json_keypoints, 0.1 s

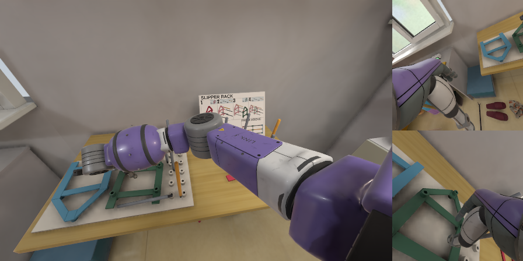R 568 -42 114, -8 -18 -98, 88 -48 1, 21, tips 15 20 125, 16 68 125, 6 43 74, -10 40 66. L 295 456 366, 0 0 -100, -100 0 0, 96, tips 15 12 123, 21 -106 124, 4 -106 125, -13 -107 122. Base. Head -34 38. Camera 139 -48 592, 65 -44 -62, -56 -83 0
{"right": {"points": [577.6, -21.2, 231.6, 550.0, -32.7, 113.6, 585.9, -52.2, 114.2], "thumb": [15.0, 19.9, 124.6], "index": [15.5, 67.9, 125.4], "middle": [6.2, 43.4, 74.0], "ring": [-10.0, 40.5, 65.8]}, "left": {"points": [294.7, 456.4, 486.2, 237.0, 456.2, 366.1, 353.0, 456.0, 366.3], "thumb": [15.0, 12.0, 123.1], "index": [21.1, -105.7, 124.2], "middle": [4.0, -106.2, 125.3], "ring": [-12.6, -106.9, 121.5]}, "base": [0.0, 0.0, 0.000], "head": [-0.593, 0.663]}

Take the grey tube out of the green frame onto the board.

{"right": {"points": [564.6, -9.5, 224.8, 534.7, -31.8, 109.6, 563.3, -47.2, 109.7], "thumb": [15.1, 26.3, 124.6], "index": [15.5, 63.8, 124.9], "middle": [6.1, 43.5, 74.0], "ring": [-9.9, 40.5, 65.9]}, "left": {"points": [294.7, 456.5, 486.3, 237.0, 456.2, 366.1, 353.0, 456.1, 366.4]}, "base": [0.0, -0.2, 0.000]}
